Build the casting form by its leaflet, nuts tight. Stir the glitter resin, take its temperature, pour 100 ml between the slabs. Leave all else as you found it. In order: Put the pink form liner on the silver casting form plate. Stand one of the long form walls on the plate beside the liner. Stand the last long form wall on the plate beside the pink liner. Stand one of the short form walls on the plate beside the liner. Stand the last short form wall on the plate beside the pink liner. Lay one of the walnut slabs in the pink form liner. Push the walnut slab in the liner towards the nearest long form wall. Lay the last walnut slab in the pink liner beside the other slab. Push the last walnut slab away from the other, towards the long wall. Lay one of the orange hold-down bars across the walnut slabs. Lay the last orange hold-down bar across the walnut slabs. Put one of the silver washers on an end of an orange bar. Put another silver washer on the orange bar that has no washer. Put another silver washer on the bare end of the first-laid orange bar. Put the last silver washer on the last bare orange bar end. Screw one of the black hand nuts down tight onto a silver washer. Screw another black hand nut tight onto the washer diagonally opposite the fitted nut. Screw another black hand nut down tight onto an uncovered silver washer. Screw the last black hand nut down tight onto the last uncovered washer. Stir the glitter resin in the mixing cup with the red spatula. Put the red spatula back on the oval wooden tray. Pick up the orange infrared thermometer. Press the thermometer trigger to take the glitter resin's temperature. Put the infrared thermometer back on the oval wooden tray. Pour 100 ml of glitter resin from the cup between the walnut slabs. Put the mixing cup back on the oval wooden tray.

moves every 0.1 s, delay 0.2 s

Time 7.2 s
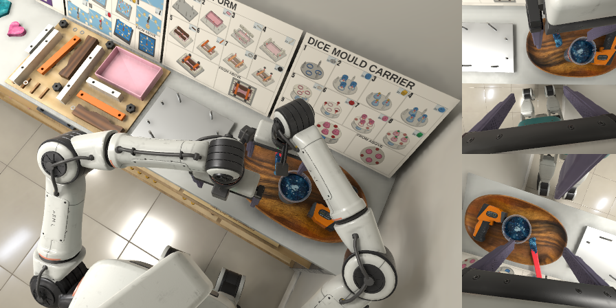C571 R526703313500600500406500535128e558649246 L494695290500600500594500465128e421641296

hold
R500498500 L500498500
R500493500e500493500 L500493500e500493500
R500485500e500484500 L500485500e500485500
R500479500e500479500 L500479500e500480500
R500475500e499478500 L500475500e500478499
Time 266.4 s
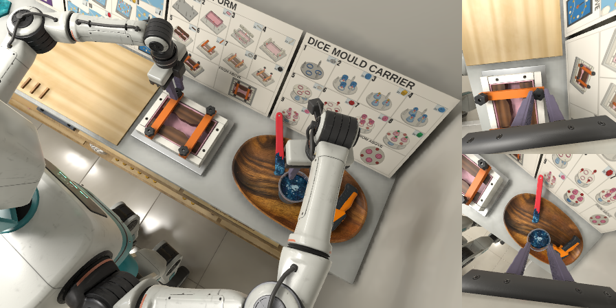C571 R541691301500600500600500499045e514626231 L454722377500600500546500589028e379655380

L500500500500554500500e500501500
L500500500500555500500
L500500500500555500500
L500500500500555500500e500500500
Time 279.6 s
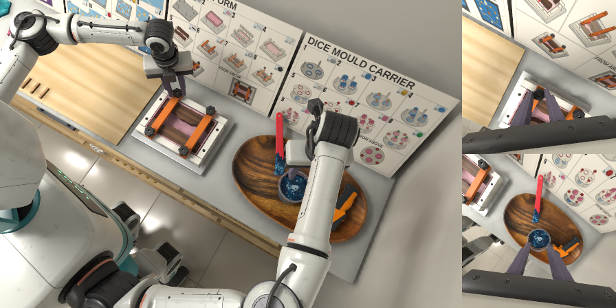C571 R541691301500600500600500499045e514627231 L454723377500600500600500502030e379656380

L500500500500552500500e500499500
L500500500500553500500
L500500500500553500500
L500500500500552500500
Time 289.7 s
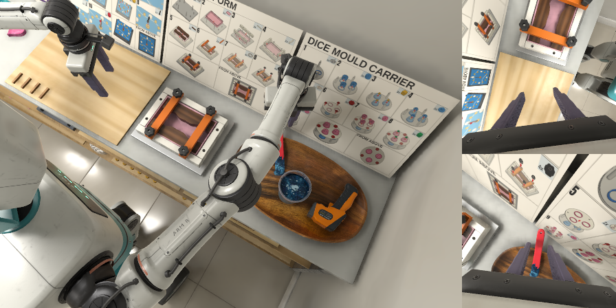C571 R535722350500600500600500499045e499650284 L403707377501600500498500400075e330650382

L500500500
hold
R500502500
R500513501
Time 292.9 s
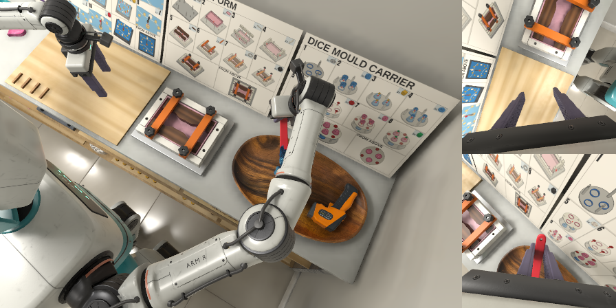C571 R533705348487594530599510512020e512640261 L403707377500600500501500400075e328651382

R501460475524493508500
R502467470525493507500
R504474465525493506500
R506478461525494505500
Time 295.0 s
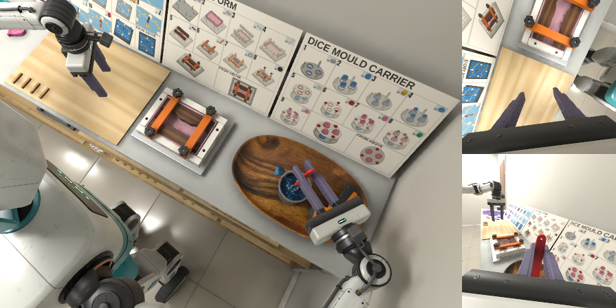C571 R539683304459522589591500542020e511661193 L403706377500600500501500400075e329651382

R500529500e504501505
R503523501
R508513504
R506507508
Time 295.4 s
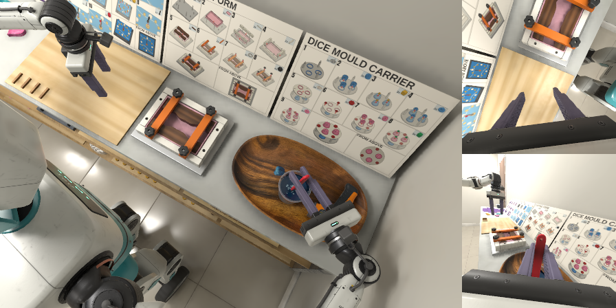C571 R539696304459522589591500542020e512662195 L403706377500600500501500400075e328650382

R496501512
R488500509
R485499501
R489499491
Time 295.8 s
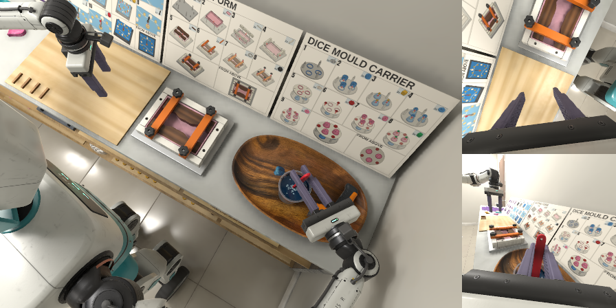C571 R540700308459522589591500542020e514663199 L403707377500600500501500400075e328650382

R496500484
R503500482
R510500483
R514500490
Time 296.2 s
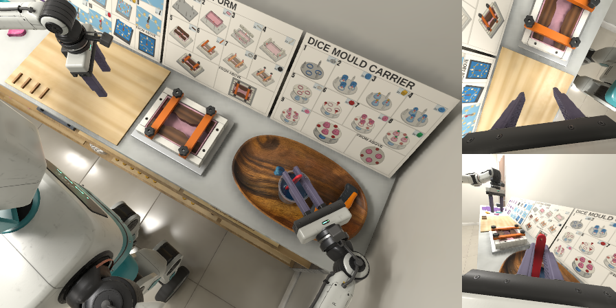C571 R535699305460522589591500541021e512663194 L403707377500600500501500400075e328650382

R514500499
R510500509
R505500516
R497500519
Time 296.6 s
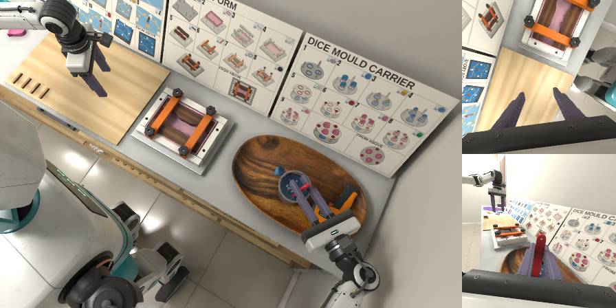C571 R540700300459522589591500542021e512663195 L403707377500600500501500400075e328650382

R490500517
R486499510
R485499500
R489500491
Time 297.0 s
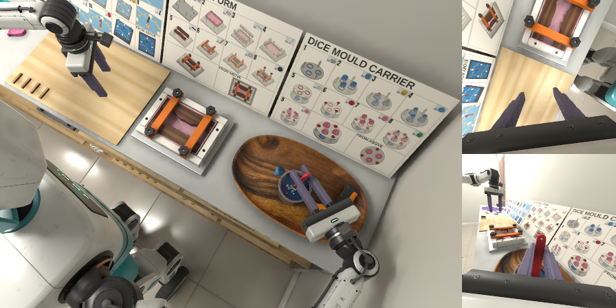C571 R540700308459522589591500542021e514663199 L403707377500600500501500400075e328650382

R496500484
R503500482
R510500483
R514500490
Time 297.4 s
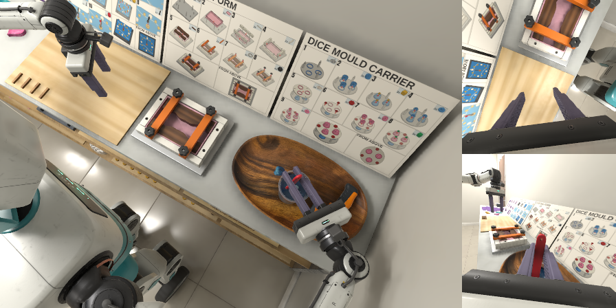C571 R535699305460522589591500541021e512663194 L403707377500600500501500400075e328650382

R514500499
R510500509
R505500516
R497500518
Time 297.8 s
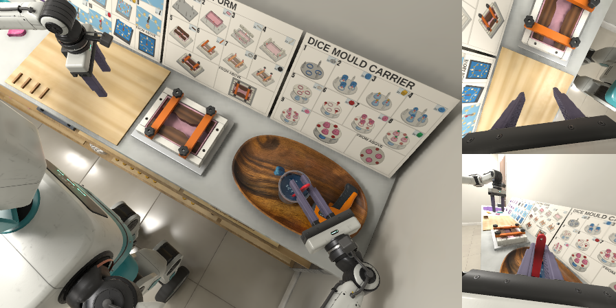C571 R540699301459522589591500542021e512663195 L403707377500600500501500400075e328650382

R490500517e503497504
R486500510
R485499501
R489500491
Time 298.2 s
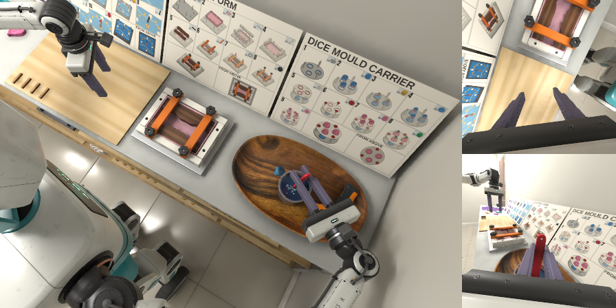C571 R540700308459522589591500542021e514663199 L403707377500600500501500400075e328650382

R496500484
R504500482
R510500483
R514500490
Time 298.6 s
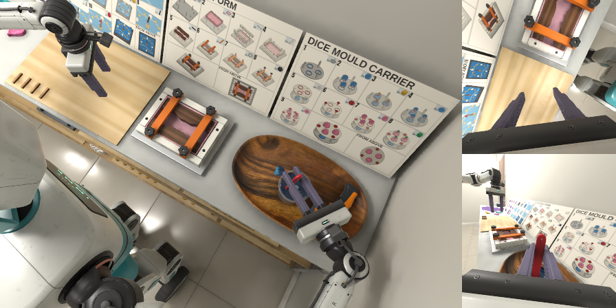C571 R535699305460522589591500541021e512662194 L403707377500600500501500400075e328650382

R514500499
R510500509
R504500516
R497500518
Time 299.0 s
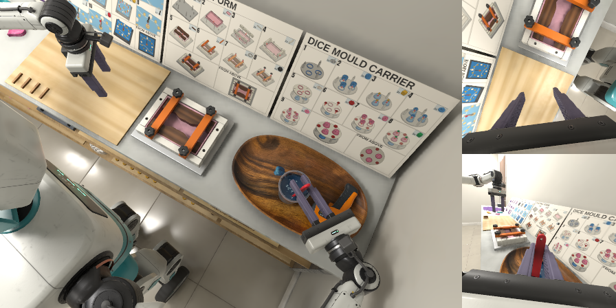C571 R540699301459522589591500542021e512663195 L403706377500600500501500400075e328650382

R490500517
R486500510
R486500501
R490500491
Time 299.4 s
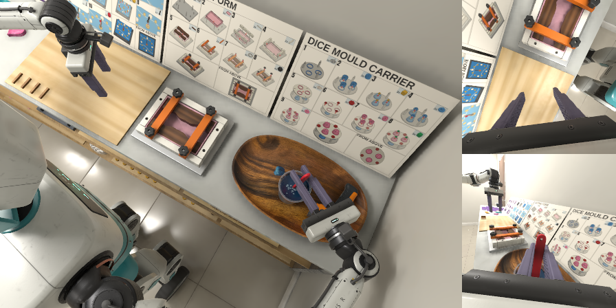C571 R540700308459522589591500542021e514663199 L403707377500600500501500400075e328650382

R495500484
R503500481
R510500483
R514500490
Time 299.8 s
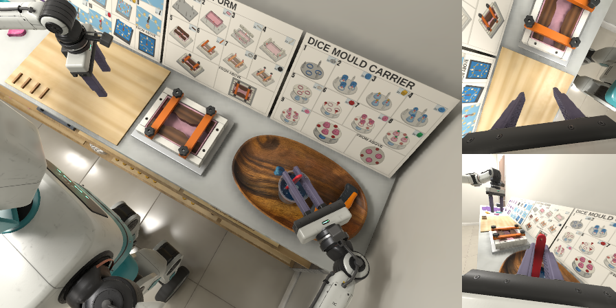C571 R535700305460522589591500541021e512663194 L403707377500600500501500400075e328650382

R514500500
R510500509
R505500516
R497500518
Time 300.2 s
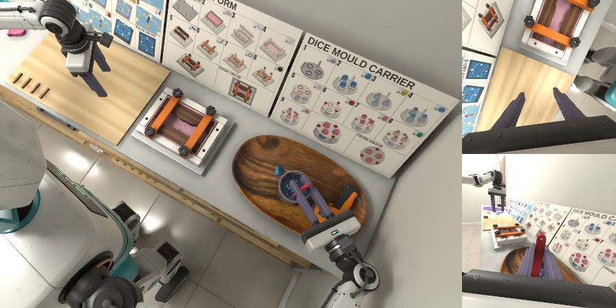C571 R540699301459522589591500542021e512663195 L403707377500600500501500400075e328650382

R490500517
R486499510
R485499501
R489500491
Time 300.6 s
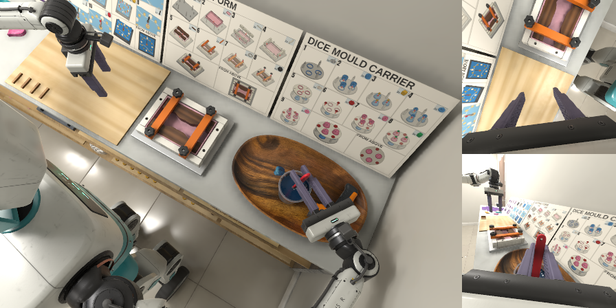C571 R540700308459522589591500542021e514664199 L403707377500600500501500400075e328650382

R496500484
R503500481
R510500483
R514500490
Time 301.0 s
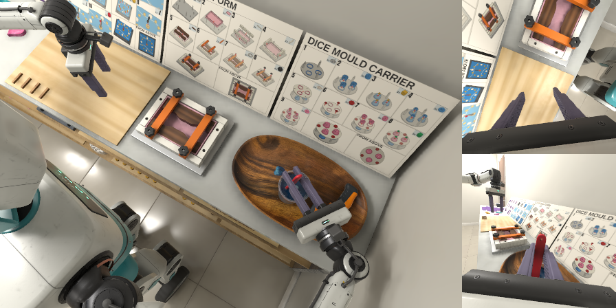C571 R535699305460522589591500541021e512663194 L403707377500600500501500400075e328650382

R514500500
R510500509e508499513
R505500516e507498514 Le499495499
R498499518
